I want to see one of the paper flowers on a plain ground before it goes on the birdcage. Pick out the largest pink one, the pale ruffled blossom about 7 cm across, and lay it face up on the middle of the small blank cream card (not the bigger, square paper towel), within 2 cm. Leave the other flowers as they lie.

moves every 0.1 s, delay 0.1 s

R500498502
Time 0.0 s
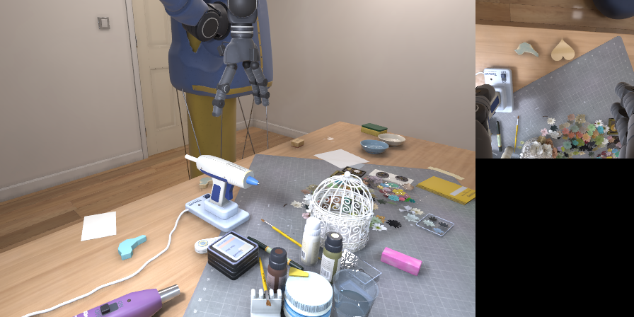C523 R502553477500600500570499571152t500408677i515590678m485590678e405430513

hold
hold
R500499501
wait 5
R500495502t500501500i500499500m500499500
R500482502t500509500i500491500m500491500
R500467502t500512500i500488500m500488500
R501454502t500511500i500489500m500489500
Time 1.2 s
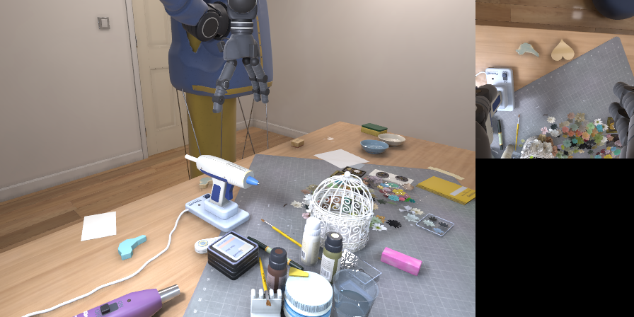C523 R502547477501600500570499571144t500416677i515582679m485582679e404427515

R500450502t500509499i500490499m500490499e505466522
R500453502t500507499i500489499m500489499e507464523
R501460502t500506500i500489500m500489500
R500476501t500506500i500488500m500488500
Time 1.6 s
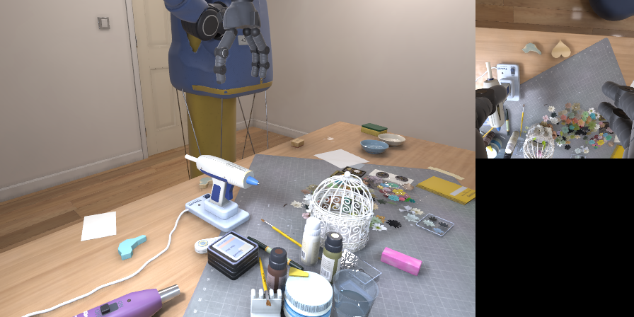C523 R503528477501600500570500572120t500426676i515569678m485569678e405414524

Rt500507500i500488500m500488500
Rt500508500i500488500m500488500
Rt500508500i500488500m500488500
Rt500509500i500488499m500488499
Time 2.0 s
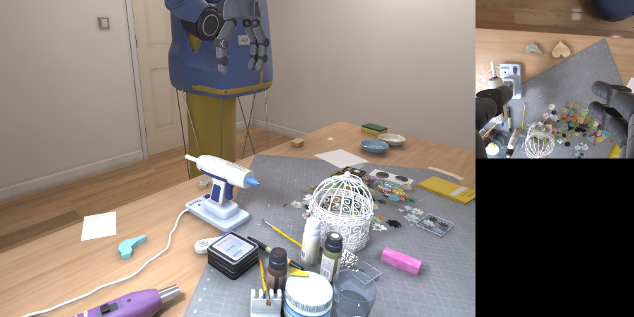C523 R502526477500600500570499572098t500435677i515555678m485555678e405414524

Rt500509500i500488495m500488495
Rt500509500i500488489m500488489
R501497503t500509500i500487483m500487483
Rt500509500i500496493m500496493
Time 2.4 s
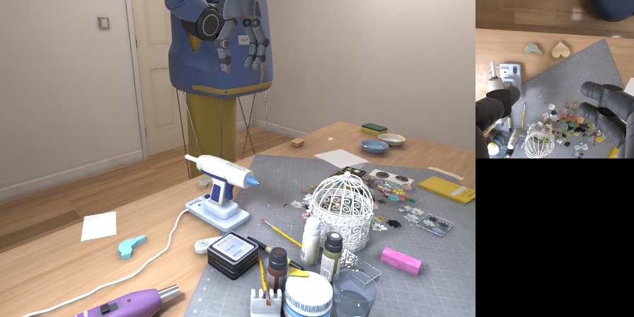C523 R502526477500600500570499572071t500445677i515538668m485538668e405413524

Rt500512493i500496493m500496493
R500498502t500512489
Rt500512484
Rt500509492i500498498m500498498
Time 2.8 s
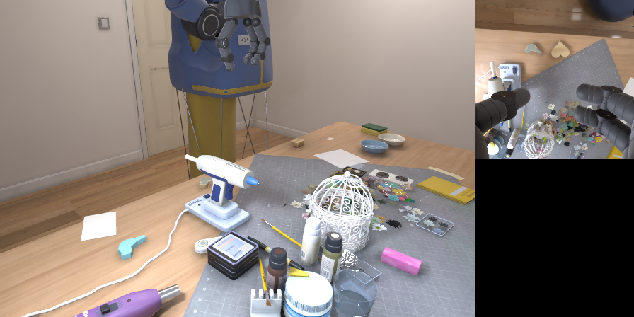C523 R503526477500600500570499572051t500460666i515534661m485534661e405413525

Rt500509500i500494497m500494497
Rt500499502i500500499m500500499
Rt500500496i500501500m500501500
Rt500495498i500503501m500503501
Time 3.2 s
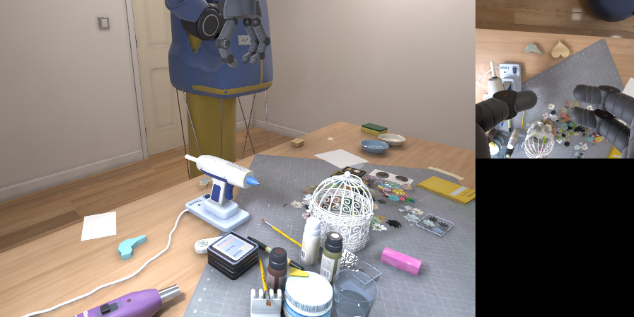C523 R503526477500600500570499572045t500465664i515532659m485532659e405413525

R501498502t500499496
R502498501500500499500t500500497
R503497501500499498500t500501497
R503497501500499498500
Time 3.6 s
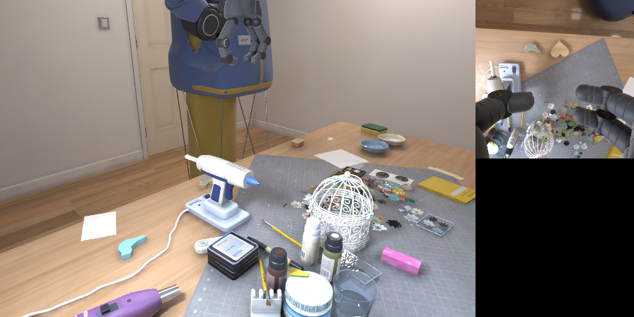C523 R503526477502600501569498572047t500464659i515534660m485534660e405414524

R503496500500499497500
R505496500499499497500
R505496500499499497500
R506495500500499496500
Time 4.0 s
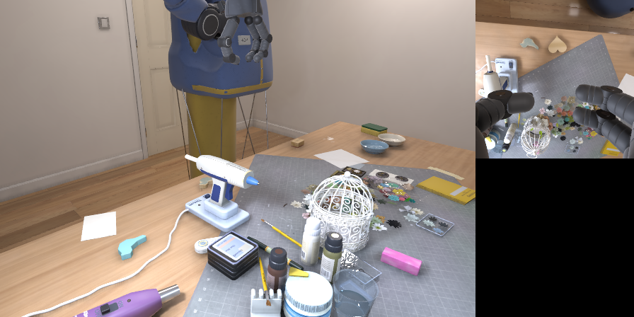C523 R505525477505600500568496573047t500464659i515534660m485534660e403415524

R507494499500499495500
R507494499500498495500e490514495
R507494499500498495500
R508493498500498494500
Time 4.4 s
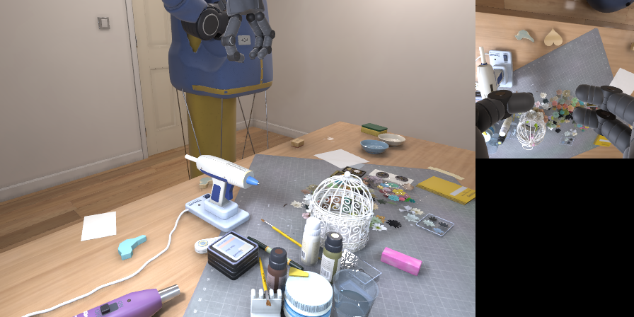C523 R508523476512599501566491574047t500464659i515534660m485534660e399419523

R508492497499498494500
R507491497499498494500
R507491497499498493500
R507490497499498492500
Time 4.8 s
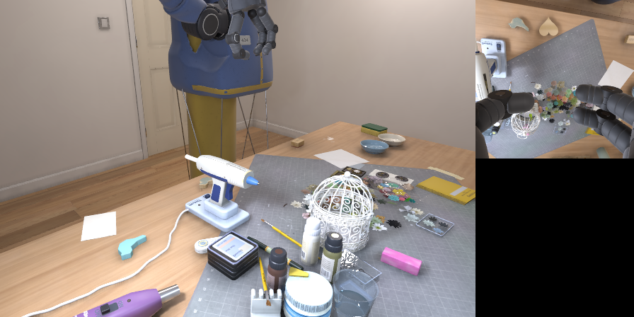C523 R512520474521598500563486576047t500464659i515534660m485534660e395423523

R505490496499498492500e483522496
R504490495499498493500
R502490494499498492500
R500490494499498492500
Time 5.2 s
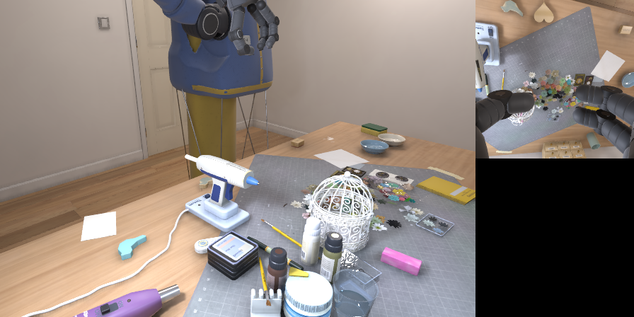C523 R514516471532595500559480578047t500464659i515534660m485534660e388430522

R497491494500498493500
R495492493499498493500
R494495493499499494500e483521501
R492497494499499495500e484518502
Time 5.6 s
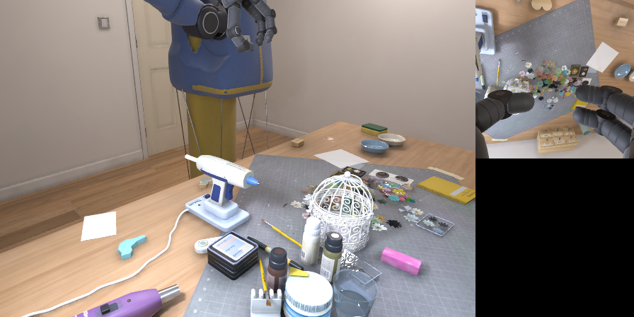C523 R512513468540592500555476580047t500464659i515534660m485534660e382437523

R491498494500499496500e485517502
R490499494500499496500e485519501
R489501494500499496500e486520501
R489501495500498496500e486519502
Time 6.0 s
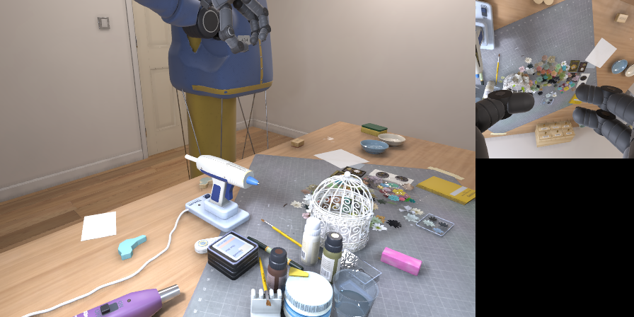C523 R508513464547588501552472581047t500464659i515534660m485534660e375445524

R488503496500498496500e487519502
R489503496500499497500e487519502
R490505496500499497500e489520501
R491505496500498497500e490520500
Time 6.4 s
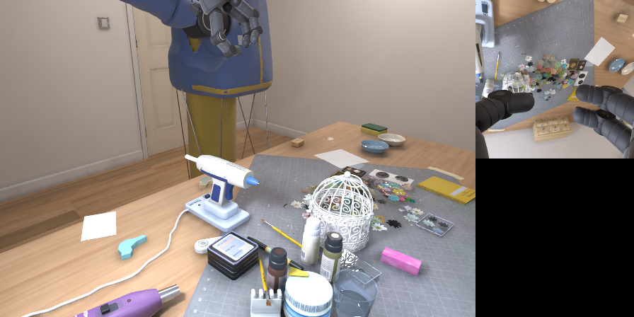C523 R503516462551586502548469582047t500464659i515534660m485534660e370453525

R492506497500498496500e490521500
R493506497500498496500
R494507497500498496500
R495507497500497496500
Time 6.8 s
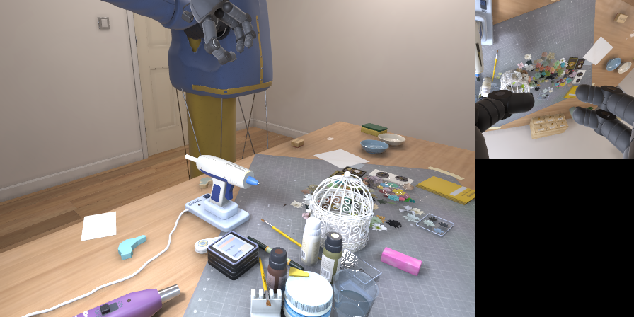C523 R500519460556582504544466583047t500464659i515534660m485534660e365462525

R496508498500497496500
R497508498500497496500
R499509499500497496500
R501509499500496496500
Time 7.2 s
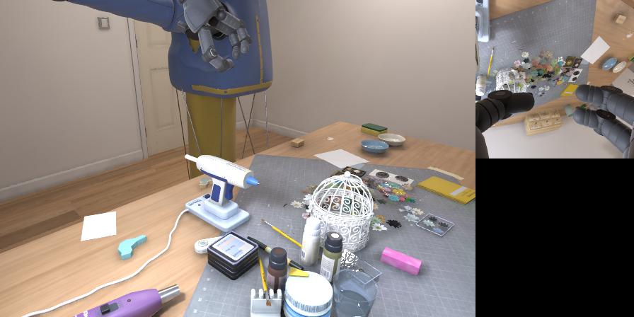C523 R499523458561579507538463585047t500464659i515534660m485534660e363471524

R503509499500496496500e499520496
R504509499499496496500e501522495
R505509500499495496500e501524494
R507509501499495495500e503524494
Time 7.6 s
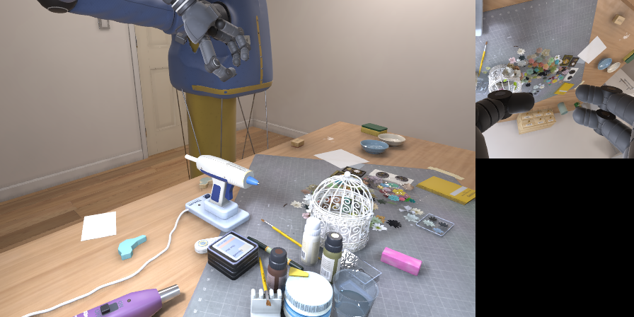C523 R500527457565575511530462587047t500464659i515534660m485534660e363480522

R509509501500495495500e504523493
R511509502499495495500e506523493
R512509502499495496500e506521492
R514507502499494495500e508520491
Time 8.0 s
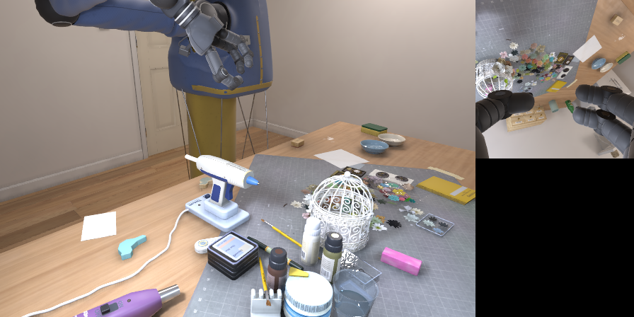C523 R505531457569570515520461590047t500464659i515534660m485534660e365490519

R516507503499494495500e509519491
R517507504498494496500e510519490
R518507504498494496500e512520490
R520505504498493495500e512518489
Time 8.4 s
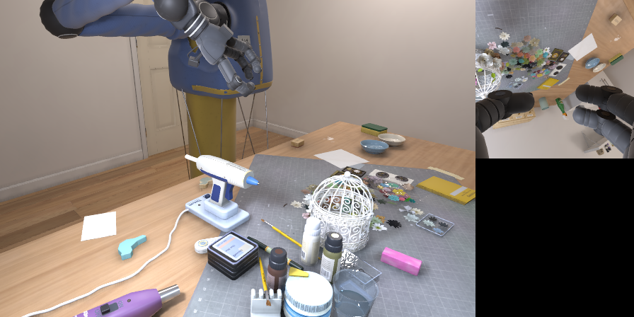C523 R511534458572567520511461592047t500464659i515534660m485534660e368496516

R521505505498493495500e513517489
R523503505498493496500e516514488
R523503506498493496500e516512488
R526502507497492495500e518513486
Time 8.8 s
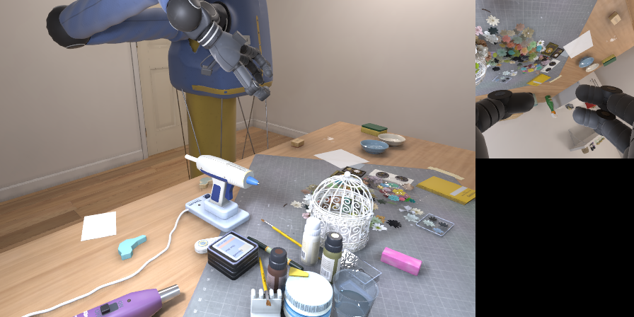C523 R521537460574562526498464593047t500464659i515534660m485534660e376504510

R527502507497492496500e520512487
R526500507497492496500e520509487
R527498508497492496500e520506488
R527498509497492496500e521506487
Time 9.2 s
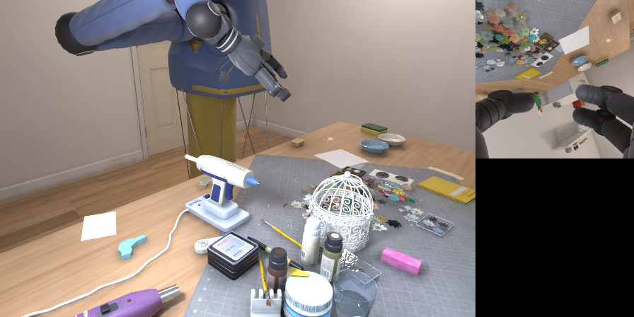C523 R532538463574559533484468593047t500464659i515534660m485534660e384508505

R528497509496492496500e522506487
R528496509496492496500e522504488
R528495510496492497500e523501488
R528494511495492497500e523500488
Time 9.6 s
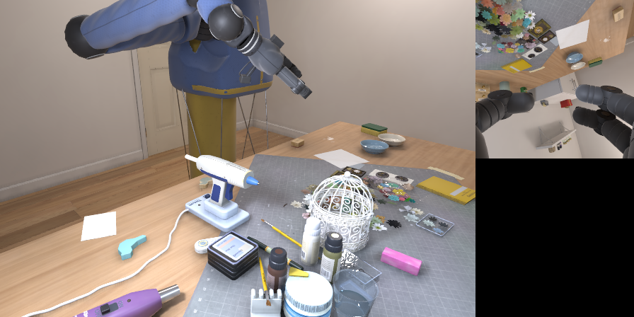C523 R544537466573557538471474592047t500464659i515534660m485534660e394509499

R528493511495492497500e523498489
R528493511495492497500e525499488
R529493512496492497500e526496487
R530494513496492498500e527495489
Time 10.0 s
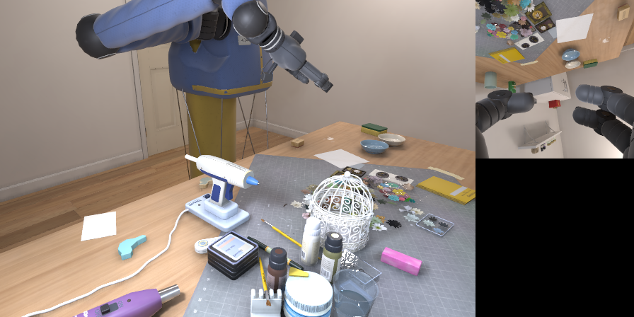C523 R556535470570557543460482590047t500464659i515534660m485534660e404508494

R532494514496492498500e529492487
R533495515496492499500e532493488
R535496517496493500500e533491488
R537497519496493500500e534489489
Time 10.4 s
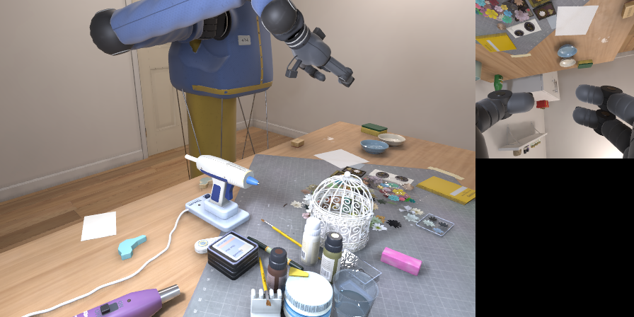C523 R570534476566558548449487585047t500464659i515534660m485534660e417504489

R538499520496493501500e537487488
R539500521497493502500e540485489
R539501522497493502500e540484490
R538501522496493503500e542481492
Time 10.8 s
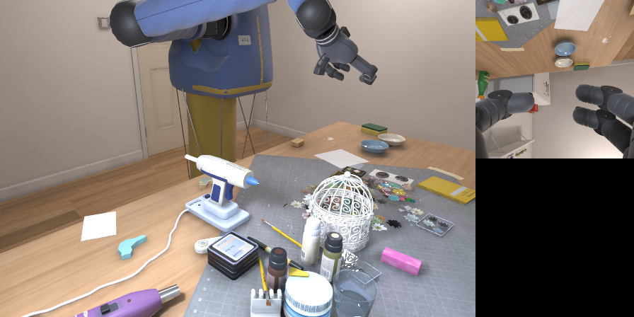C523 R586535484559561552440489580047t500464659i515534660m485534660e434498484

R536502522496494503500e541482495
R534502522496494504500e541481495
R532501521496495504500e539480497
R530501520495495504500e538478499
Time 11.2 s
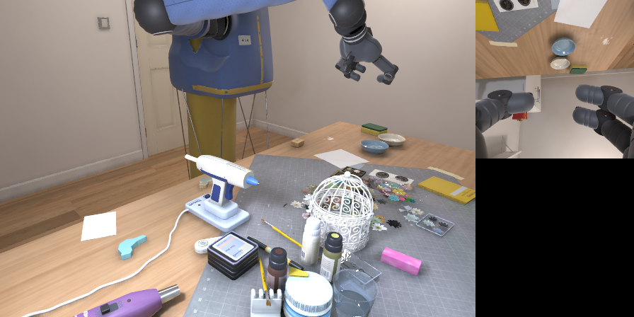C523 R600536493551567554434490574047t500464659i515534660m485534660e451489482

R528501519495495504500e535476500
R527500519494496504500e535476502
R525499517494496504500e536474504
R523500515494496504500e534475505
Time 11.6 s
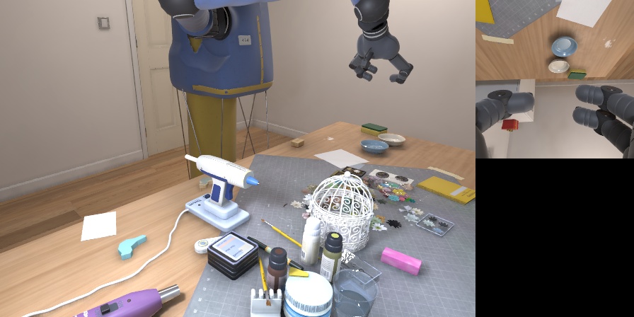C523 R611538500543574552429491570047t500464659i515534660m485534660e466479483

R521499513494496504500e532475506
R519499513493497504500e530476507
R518498511493497504500e530473509
R516498510493497504500e529473510
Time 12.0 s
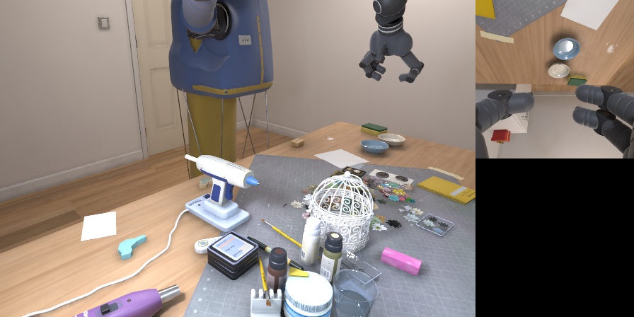C523 R620538505536580548426493567047t500464659i515534660m485534660e478468486

R515497508493497504500e528474511
R513497506492497504500e526474512
R511497504492497504500e525474513
R509496502492497503500e523475513
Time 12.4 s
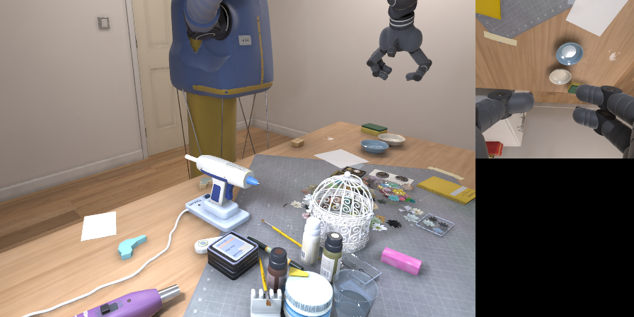C523 R625538506529586541423496564047t500464659i515534660m485534660e489456491

R508496500492497503500e522477513
R505496497491497503500e521477514
R502496494491496504500e521477515
R500494492491495504500e518478515
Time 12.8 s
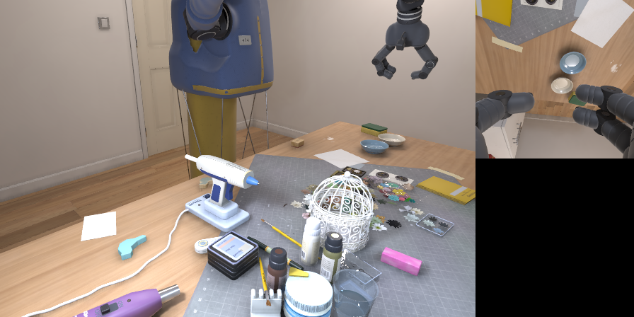C523 R627537504523592532420499560047t500464659i515534660m485534660e496446497

R498494489491495503500e517479514
R495495487491495503500
R492493485491494504500
R490493484491493504500
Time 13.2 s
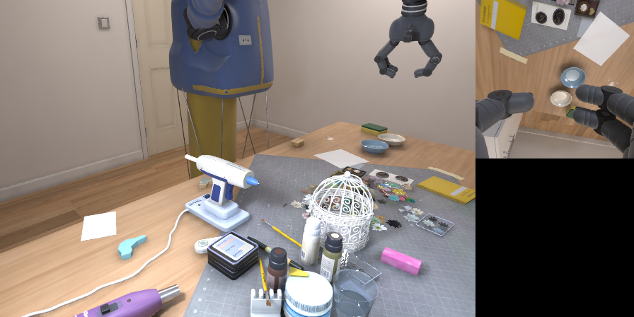C523 R625535498517596522415502553047t500464659i515534660m485534660e501437503

R490492483491493504500
R488492483492494504500
R488491484493494504500
R488492484493494504500e508487511
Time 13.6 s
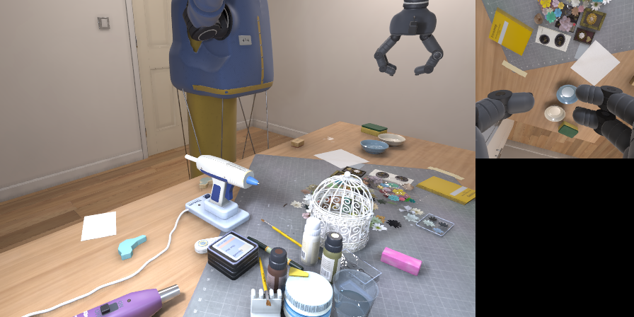C523 R620533490510599513411503545047t500464659i515534660m485534660e503431507

R489492486494494503500e508487511
R489491487495495503500e506490509
R489492489495496503500
R490492490496496503500
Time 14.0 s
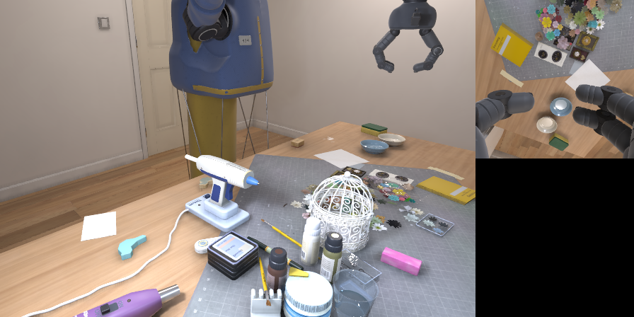C523 R616530484506600507408503538047t500464659i515534660m485534660e504426510

R491493491497496503500
R492493492497497503500
R493493493497497502500
R494493495497498502500
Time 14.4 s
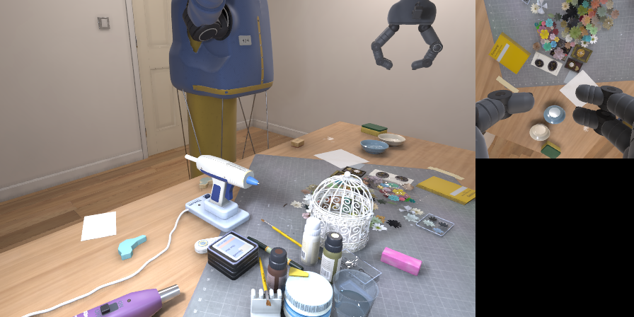C523 R612528479502600503405501533047t500464659i515534660m485534660e505422513

R494495496498498502500
R496496497
R497497498499499501500
R498497499
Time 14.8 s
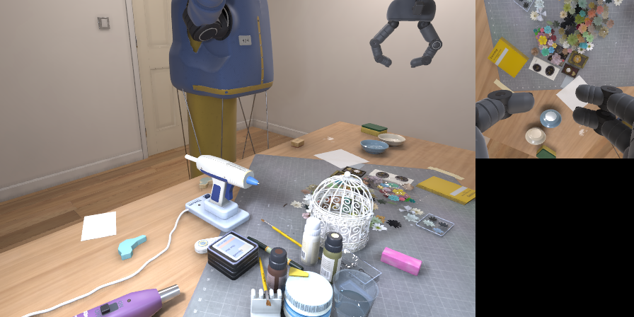C523 R610526477500600501405500531047t500464659i515534660m485534660e505421514

R499498501499499500500
hold
R500498502
hold
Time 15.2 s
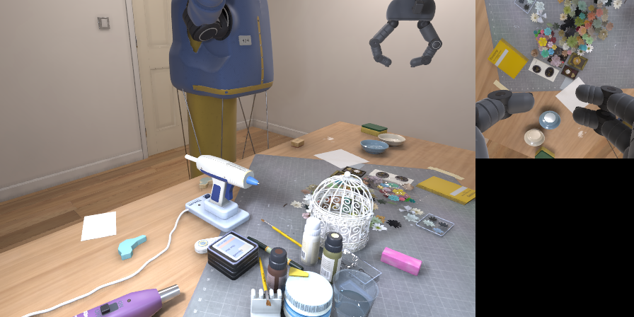C523 R610526477500600500405500530047t500464659i515534660m485534660e505421514

hold
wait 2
R499499501
hold
hold
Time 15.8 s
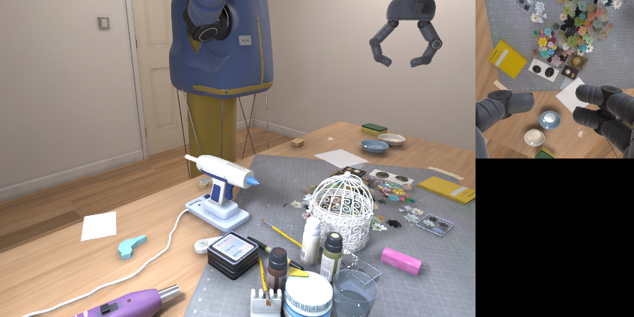C523 R610526477500600500405500530047t500464659i515534660m485534660e505421514

hold
R500512502
R499527502
R499542501
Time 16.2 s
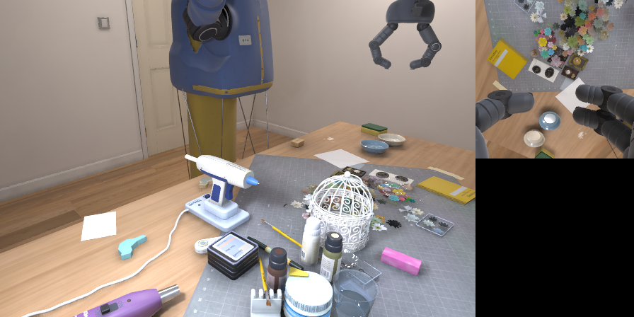C523 R610532477500600500405500530047t500464659i515534660m485534660e505424512

R499548500
R499554501
R499555502e503541478
R499556503e503544478
